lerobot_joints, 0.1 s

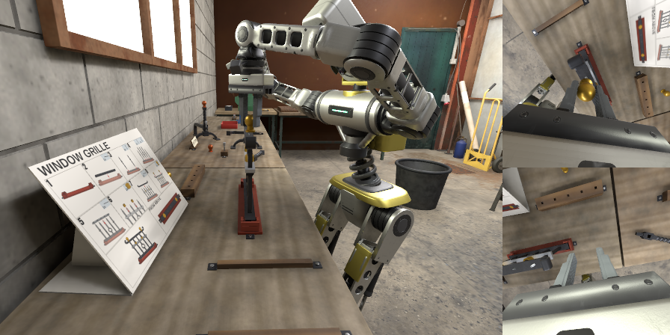R joints 129 75 -88 120 -71 115 -112, 324 -331 322, 19 -7 -98, -35 -94 0, 38. L joints 120 18 -96 79 -63 99 -87, 452 53 307, 0 0 -100, 51 -86 0, 30. Torso joints 417. Base. Camera 729 725 408, -37 -88 -30, -92 38 1
{"right_j1.pos": 129.3, "right_j2.pos": 75.4, "right_j3.pos": -87.7, "right_j4.pos": 120.3, "right_j5.pos": -70.6, "right_j6.pos": 114.6, "right_j7.pos": -111.8, "right_grip.pos": 34, "left_j1.pos": 119.7, "left_j2.pos": 17.9, "left_j3.pos": -95.7, "left_j4.pos": 79.1, "left_j5.pos": -63.1, "left_j6.pos": 98.7, "left_j7.pos": -87.1, "left_grip.pos": 27, "t1.pos": 416.8, "forward.pos": 0.0, "left.pos": 0.0, "turn_left.pos": 0.0}

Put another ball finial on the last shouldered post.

{"right_j1.pos": 129.3, "right_j2.pos": 75.5, "right_j3.pos": -87.7, "right_j4.pos": 120.3, "right_j5.pos": -70.6, "right_j6.pos": 114.6, "right_j7.pos": -111.8, "right_grip.pos": 34, "left_j1.pos": 118.6, "left_j2.pos": 18.4, "left_j3.pos": -96.1, "left_j4.pos": 80.8, "left_j5.pos": -63.9, "left_j6.pos": 97.3, "left_j7.pos": -86.4, "left_grip.pos": 18, "t1.pos": 416.9, "forward.pos": 0.0, "left.pos": 0.0, "turn_left.pos": 0.0}
